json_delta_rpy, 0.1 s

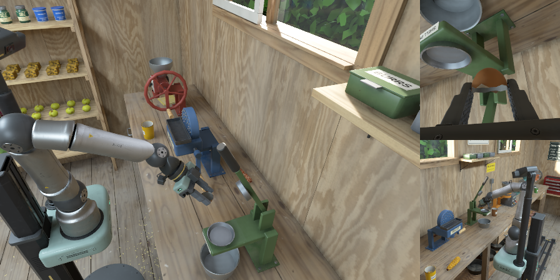R 499 -226 1122, 63 -36 -69, 51 86 0, 43. Camera 296 -800 1797, 28 76 -59, 94 -34 0

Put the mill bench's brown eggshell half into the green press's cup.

{"arm": {"position": {"x": 0.1, "y": -20.5, "z": -8.0}, "rotation": {"roll": -0.1, "pitch": -0.3, "yaw": 1.7}, "grip": 0.37}}
